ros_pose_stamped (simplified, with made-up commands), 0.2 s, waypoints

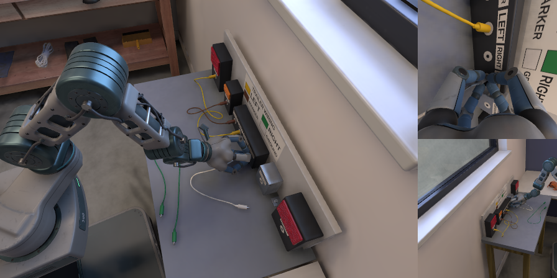R 679 -9 858, 83 -11 -55, 30 -75 59, 11, tips 0 -19 157, 13 0 154, 0 10 154, -21 0 157. Base. Camera 410 -312 1556, 23 49 -84, 91 -41 0
pose: {position: {x: 0.6791, y: -0.0088, z: 0.8578}, orientation: {x: 0.834, y: 0.284, z: 0.424, w: 0.209}}
gripper: {position: 0.0107}
thumb: {thumb_x: 0.0000, thumb_y: -0.0194, thumb_z: 0.1571}
index: {index_x: 0.0127, index_y: 0.0000, index_z: 0.1538}
middle: {middle_x: 0.0000, middle_y: 0.0103, middle_z: 0.1537}
ring: {ring_x: -0.0205, ring_y: 0.0000, ring_z: 0.1575}
base: {forward: 0.0000, left: 0.0000, turn_left: 0.000}

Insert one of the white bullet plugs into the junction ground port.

pose: {position: {x: 0.6753, y: -0.0083, z: 0.8629}, orientation: {x: 0.834, y: 0.284, z: 0.423, w: 0.209}}
gripper: {position: 0.0157}
thumb: {thumb_x: 0.0000, thumb_y: -0.0219, thumb_z: 0.1565}
index: {index_x: 0.0148, index_y: 0.0000, index_z: 0.1533}
middle: {middle_x: 0.0000, middle_y: 0.0127, middle_z: 0.1530}
ring: {ring_x: -0.0229, ring_y: 0.0000, ring_z: 0.1568}
base: {forward: 0.0001, left: 0.0000, turn_left: 0.000}
